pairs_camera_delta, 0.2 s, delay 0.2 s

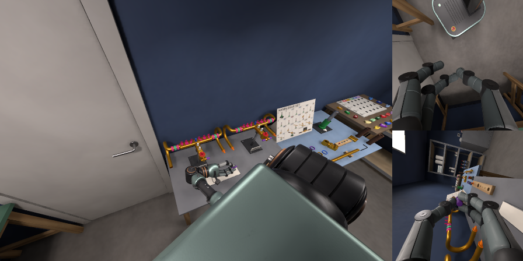R 205 207 740, 97 -12 20, 0 85 53, 1, tips 0 -10 145, 12 9 147, -12 8 146. L -300 608 459, 3 68 73, 4 73 -68, 8, tips 0 6 144, 12 -33 146, -12 -5 145. Base. Head -38 47. Camera 1693, 0 -68 -73

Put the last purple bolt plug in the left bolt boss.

R: position x=+0 y=+0 z=-1 grip=-1 thumb thumb_x=+0 thumb_y=+3 thumb_z=-1 index index_x=+0 index_y=-1 index_z=+0 middle middle_x=+0 middle_y=-3 middle_z=-1 | L: position x=+0 y=+0 z=+0 rotation rx=+0.1 ry=+0.0 rz=+0.0 grip=-1 thumb thumb_x=+0 thumb_y=-1 thumb_z=+0 index index_x=+0 index_y=+0 index_z=+0 middle middle_x=+0 middle_y=+1 middle_z=+0 | base forward=+19 left=+90 turn_left=+5.1
